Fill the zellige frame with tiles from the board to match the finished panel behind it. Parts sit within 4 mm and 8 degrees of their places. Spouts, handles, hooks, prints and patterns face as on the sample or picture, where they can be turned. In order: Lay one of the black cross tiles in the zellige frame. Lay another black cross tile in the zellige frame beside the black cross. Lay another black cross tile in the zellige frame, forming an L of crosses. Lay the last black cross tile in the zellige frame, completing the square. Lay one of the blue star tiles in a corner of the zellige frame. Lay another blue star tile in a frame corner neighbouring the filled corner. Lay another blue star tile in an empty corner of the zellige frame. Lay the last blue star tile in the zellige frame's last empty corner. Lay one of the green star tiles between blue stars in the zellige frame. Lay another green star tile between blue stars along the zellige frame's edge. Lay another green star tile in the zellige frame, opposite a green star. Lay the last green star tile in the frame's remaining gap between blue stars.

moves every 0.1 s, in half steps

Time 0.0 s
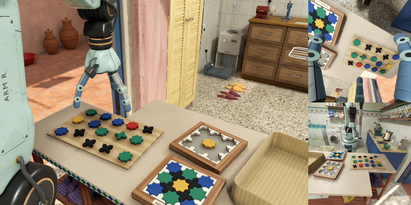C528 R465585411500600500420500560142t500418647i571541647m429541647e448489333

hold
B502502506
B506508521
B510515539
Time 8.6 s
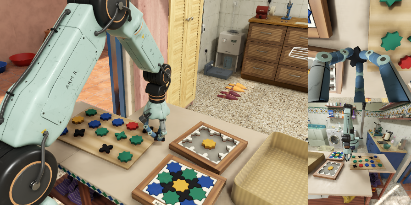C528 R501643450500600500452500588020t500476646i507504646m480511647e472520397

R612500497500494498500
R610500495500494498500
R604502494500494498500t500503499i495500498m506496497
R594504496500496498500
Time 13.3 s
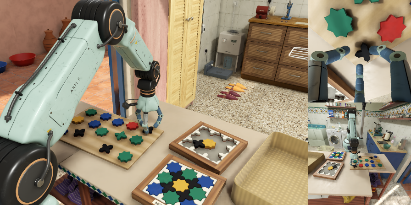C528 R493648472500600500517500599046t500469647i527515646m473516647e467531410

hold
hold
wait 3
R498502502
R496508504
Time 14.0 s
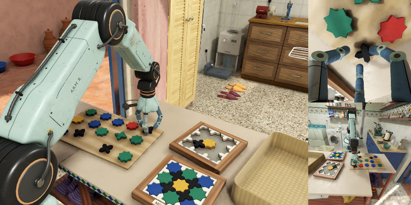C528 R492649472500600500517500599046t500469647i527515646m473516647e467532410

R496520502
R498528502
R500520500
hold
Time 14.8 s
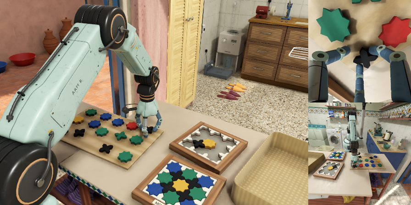C528 R492654472500600500517500599042t500471647i526515646m475515647e468534411

Rt500505500i496498500m504497500
Rt500505500i496498500m505497500
Rt500505500i496498500m505498500
Rt500505500i496498500m505498500
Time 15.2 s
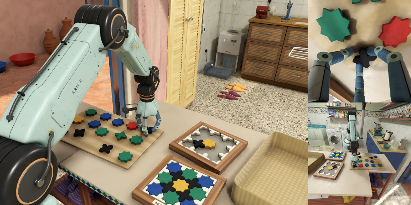C528 R492654472500600500517500599032t500477647i522513647m479512647e468534411

Rt500505500i499500500m501500500
Rt500505500i500501500
Rt500505500
Rt500505500
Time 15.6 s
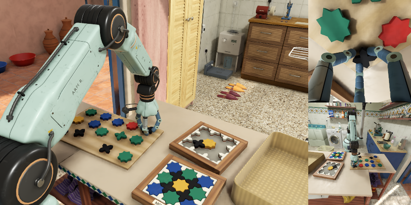C528 R492654472500600500517500599029t500482647i522513647m479512647e468534411

Rt500505500
Rt500505500
Rt500505500
Rt500505500
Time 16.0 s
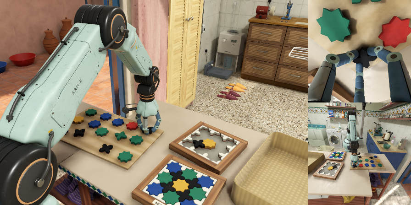C528 R492654472500600500517500599025t500488647i522513647m479512647e468534411

Rt500505500
Rt500505500i500499500
Rt500502499i497498499m504497499
Rt500503497i493495497m508495496
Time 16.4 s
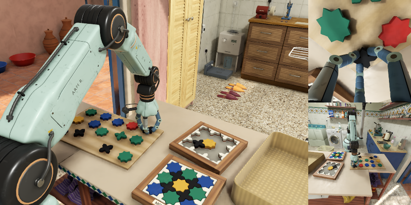C528 R492654472500600500517500599022t500492647i522513647m479512647e468534411

hold
Rt500505498i492496498m508495497
R500498500i493498498m507496498
R500482500
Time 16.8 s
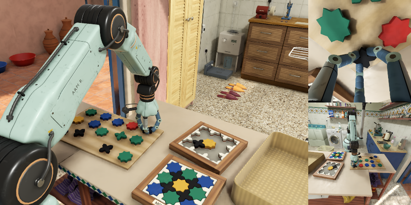C528 R492653472500600500517500599021t500492647i521512647m480512647e468534411

R504464498
R524452486500496500500
R548452472500492500500
R572466456498490500500
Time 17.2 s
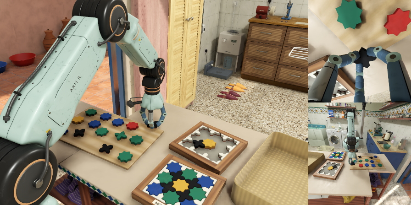C528 R499644468500600500513500599021t500492647i521512647m480512647e469529407

R590486448498492500500
R598496444500492500500
R598498442500490500500
R596500440500490500500
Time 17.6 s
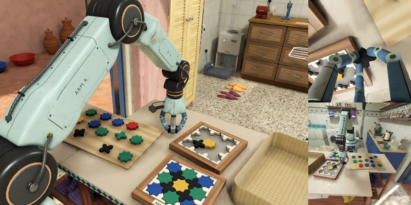C528 R520642456500600500506500600021t500492647i521512647m480512647e478528401

R598500442500492500500
R598500444500492498500
R596502442500490498500
R590504446500490500500
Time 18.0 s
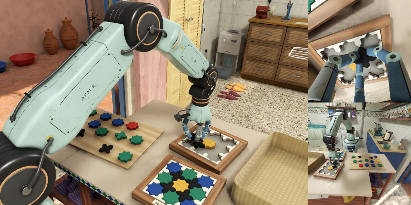C528 R541643444499600500499500600021t500492647i521512647m480512647e489530395

R580506452498492500500
R562514462498494498500
R540520476500496498500
R520518488
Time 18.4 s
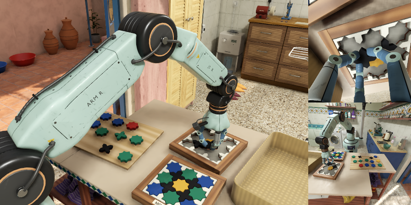C528 R553646437499600500495500600021t500492647i521512647m480512647e496535392

R506512496
hold
R498502502
hold
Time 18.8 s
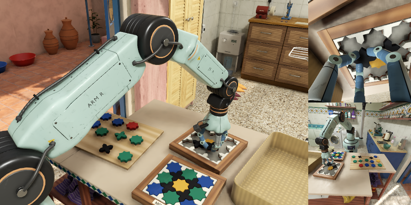C528 R553647437500600500495500600021t500492647i521512647m480512647e497536392

hold
hold
R500502502500498500500
R500504502
R500514502
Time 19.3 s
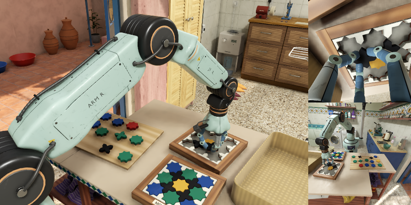C528 R553648437500600500494500600021t500492647i521512647m480512647e497537392

R502520500
R502522500t500504498i493498498
R500518500
hold
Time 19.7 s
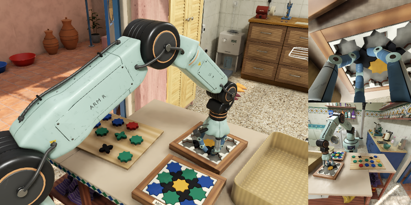C528 R553652437500600500494500600021t500492647i521513647m480512647e498539393

R500502500
R500500500
hold
Rt500503498i495498498m506497497
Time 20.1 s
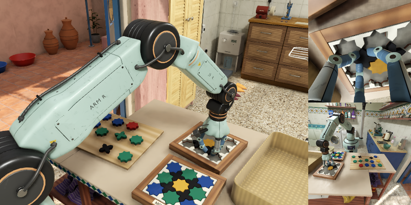C528 R553652437500600500494500600021t500492647i521513647m480512647e498539393

Rt500501499i498499499m502499499
Rt500499500i501501500m499501500
Rt500497500i503502500m497502500
Rt500495500i505503500m496503500
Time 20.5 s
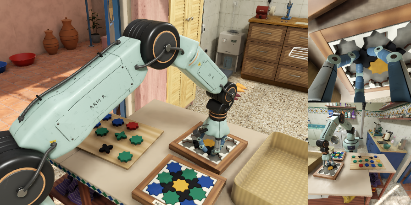C528 R553652437500600500494500600024t500491647i522514647m478513647e498539393

Rt500477500i514508500m487507500
Rt500479500i510505500m491505500
Rt500484500i504501500m496502500
Ri496497500m503498500
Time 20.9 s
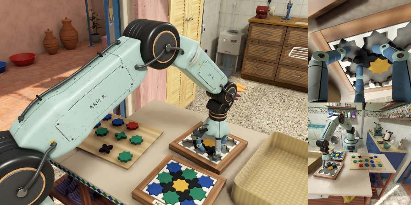C528 R553652437500600500494500600053t500469647i532519647m469518647e498539393

Rt500499500
R500498500
R500484500
R496468500500498500500
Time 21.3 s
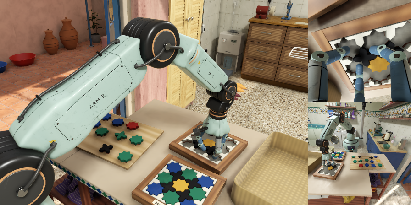C528 R553650437500600500494500600047t500469647i528516647m473516647e498539393

R474456502500490500500
R448456506500484500500
R422470510500480500500
R404486512500480500500
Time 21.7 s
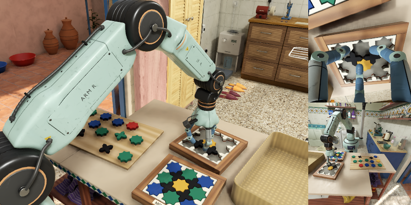C528 R543643438500600500484500599047t500469647i527516647m473516647e491529392

R396496512500480500500
R394498512500480500500
R396500512498480502500
R396500512498480502500
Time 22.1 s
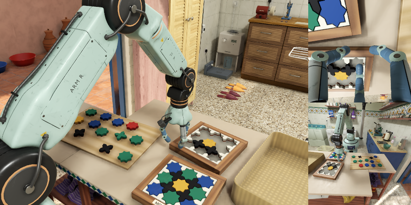C528 R517642441500600500467500595046t500469647i527516647m473516647e479520393

R394500512500478502500
R394500510500480502500
R396500510500480500500
R396500512500480500500
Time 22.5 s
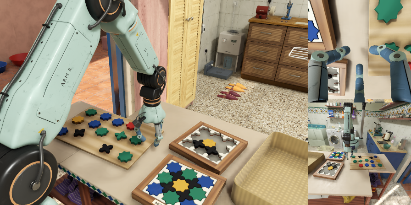C528 R494642443501600500453500588046t500469647i527516647m473516647e468514393

R396500512500480502500
R394500510500480502500
R394500510500480502500
R396502510500478502500
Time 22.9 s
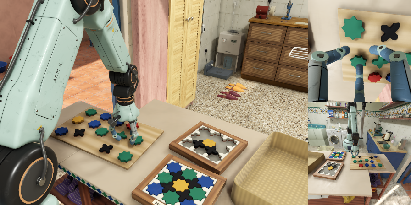C528 R472642445500600500440500580046t500469647i527516647m473516647e458511394

R404508512500480502500
R414516510500480500500
R440526506500484500500
R468530504500490502500
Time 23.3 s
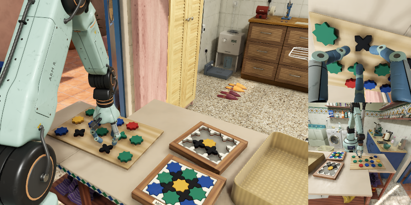C528 R457645446501600500431500572046t500469647i527516647m473516647e450512397

R488524502
R496514500
hold
R500502500
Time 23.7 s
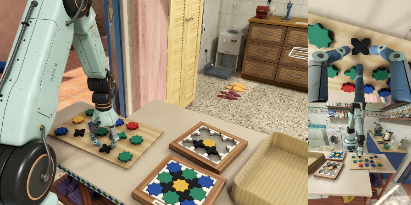C528 R455649446500600500429500571046t500469647i527516647m473516647e450514400

hold
hold
hold
R498500500
R496504500
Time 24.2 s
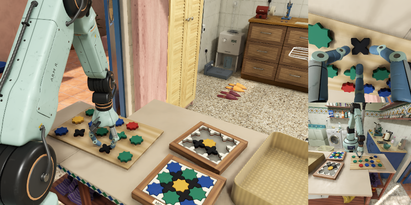C528 R455649446500600500429500571046t500469647i527516647m473516647e450514400

R498518500
R500528498
R500520500
R500508500
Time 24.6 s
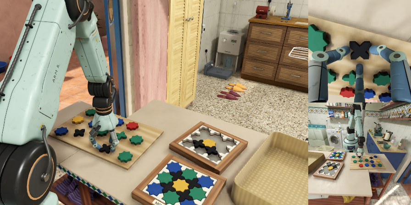C528 R454653446500600500429500571046t500469647i527516647m473516647e450516402

hold
hold
Rt500505500i495497500m506497500
hold
Rt500505500i495497500
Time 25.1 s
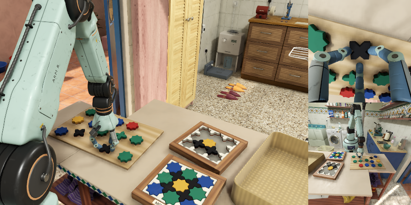C528 R454653446500600500429500571038t500473647i524514647m477513647e450516402

Rt500505500i495497500m506497500
Rt500505500i495497500m506497500
Rt500505500i495497500m506497500
Rt500500499i499499499m506496499
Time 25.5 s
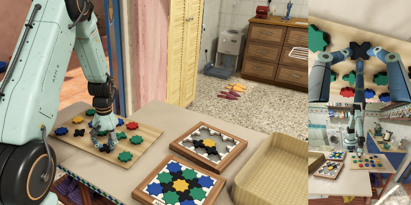C528 R454653446500600500429500571030t500476647i521513648m482511647e450516402

Rm506496499
Rm505496499
Rm505497500
Rm504498500
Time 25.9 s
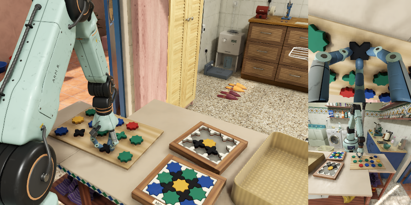C528 R454653446500600500429500571025t500475646i521513647m489506647e450516402

Rt500499500m504498500
Rm505497500
hold
Rm505497500
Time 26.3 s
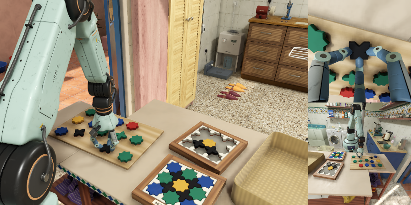C528 R454653446500600500429500571023t500474646i521512647m493504647e450516402

Rt500503499i495498498m504498497
Rt500505499i493497498m505497496
hold
Ri494497498
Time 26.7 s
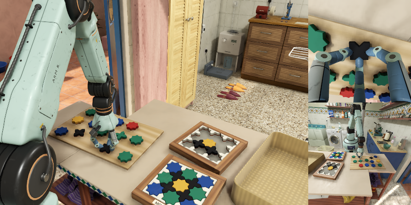C528 R454653446500600500429500571021t500475646i520512647m493503646e450516402

Rt500503499i495497498m504498497
R500492500t500502499i496497498m504499498
R500474500
R512458502500498500500
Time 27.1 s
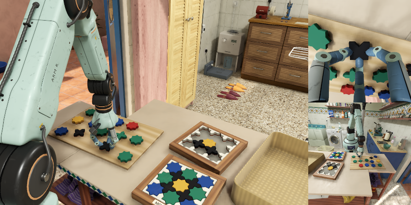C528 R455650446500600500429500571021t500475646i520511646m493504646e450515401

R534450506500494500500
R560458510500492500500
R586474514500490500500
R600490518498490500500
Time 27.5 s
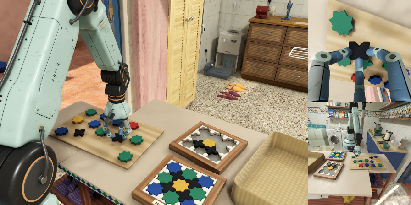C528 R466642448500600500425499567021t500475646i520511646m493504646e454512396

R606498520498492500500
R604500518500492498500
R602500516502490498500
R602500518502490498500
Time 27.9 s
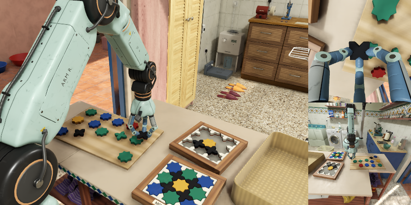C528 R491642453500600500420500561021t500475646i520511646m493504646e465517398

R604500518500492498500
R604500518500492500500
R602500518500492500500t500503499i495498498
R602500516500490498500m503499499
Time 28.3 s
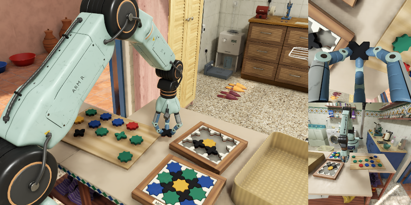C528 R514642458499600500417500556021t500475646i520512646m493504646e476525400

R602500516500490498500
R602500518500492498500m504499498
R602500518502492498500i496498499m504499498
R598502518502492498500
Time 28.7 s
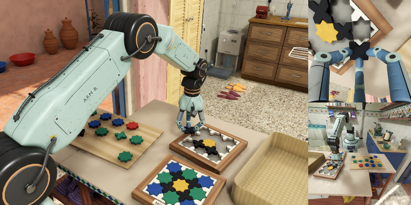C528 R536642462500600500413500550022t500475646i520512646m493504647e486537402

R594506516500490500500
R576512512500492500500i495497498
R552518510502494498500t500503499m504498498
R530518506
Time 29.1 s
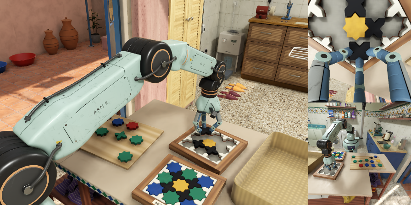C528 R550645464500600500411500545021t500475646i520512647m493504647e495553404

R512514502i496497498m503499498
R502508500
hold
hold
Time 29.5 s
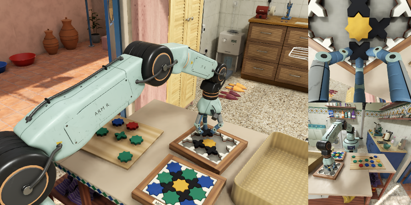C528 R551647464500600500411500545021t500475646i520512646m493504646e496555404

hold
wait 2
R502504500500498500500
R504508500
R502516500
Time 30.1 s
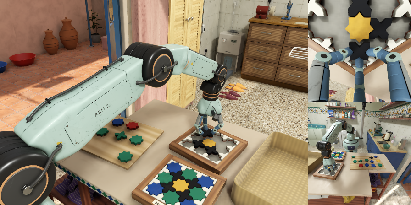C528 R552647464500600500410500544021t500475646i520512646m493504646e497556404

R500522500
R500522500
R500518500
R500512500
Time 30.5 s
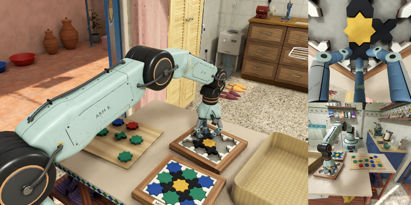C528 R552652464500600500410500544021t500475646i520512646m493504646e497558405

hold
hold
Rt500502500i497498499m503499499
Rt500501500i499499500m501500500
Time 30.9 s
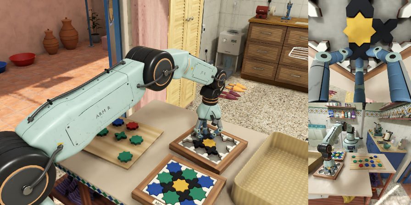C528 R552652464500600500410500544022t500475646i520512646m492504646e497559405

Rt500499500i501501500m499501500
Rt500497500i503502500m497502500
Rt500494500i505503500m495503500
Rt500490500i509505500m481511500
